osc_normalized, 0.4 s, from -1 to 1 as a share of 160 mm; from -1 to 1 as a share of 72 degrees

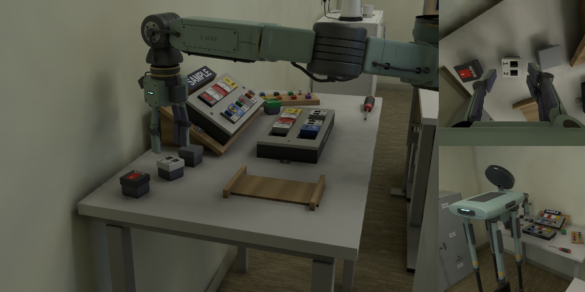R 812 163 85, 0 0 -100, -55 -83 0, 60. Base. Camera 495 1167 464, 18 -92 -35, -98 -19 -1

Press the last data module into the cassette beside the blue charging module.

[-0.005, 0.003, -0.059, 0.000, 0.000, 0.000, 0.00, 0.000, 0.000, 0.000]
